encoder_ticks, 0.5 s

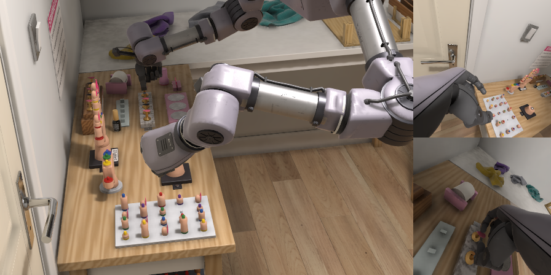R joints -8 34 84 7 -87 112, 312 -588 43, 5 12 -99, -36 -93 -13, 10, tips 15 28 108, 22 63 107, 5 44 74, -11 40 66, -27 37 59. L joints 3 58 114 95 -67 23, 440 310 309, -29 -67 -69, -96 25 16, 24, tips 15 -20 125, 23 -73 125, 5 -43 74, -11 -40 66, -27 -38 59. Torso joints 617. Base. Camera 675 1431 949, -24 -85 -47, -96 29 -5
1955,2439,3005,2125,1057,3319,10,15,28,108,22,63,107,5,44,74,-11,40,66,-27,37,59,2077,2710,3343,3132,1282,2310,24,15,-20,125,23,-73,125,5,-43,74,-11,-40,66,-27,-38,59,617,0,0,2048

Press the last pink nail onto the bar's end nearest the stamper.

1963,2423,2990,2119,1066,3313,12,15,28,108,22,66,112,5,44,74,-11,40,66,-27,37,59,2079,2715,3341,3137,1282,2308,23,14,-19,124,23,-73,125,5,-43,74,-11,-40,66,-27,-38,60,616,0,0,2048
